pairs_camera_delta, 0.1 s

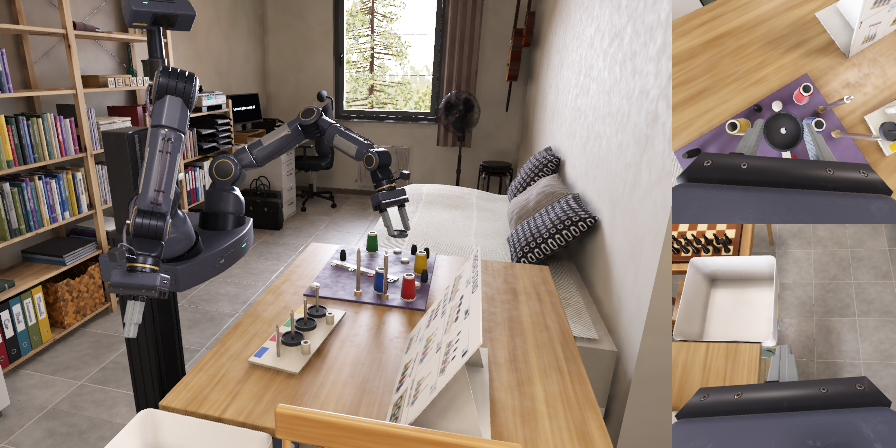R -419 220 971, -9 97 -24, -98 -5 16, 0. L 191 17 1444, 29 95 -8, -79 19 -58, 57. Base. Camera 1465, 0 -95 -31

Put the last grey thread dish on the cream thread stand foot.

R: position x=+0 y=+0 z=+0 grip=+1 | L: position x=-32 y=+7 z=-43 rotation rx=+0.0 ry=-0.6 rz=-0.2 grip=-12 | base forward=+0 left=+0 turn_left=+0.0
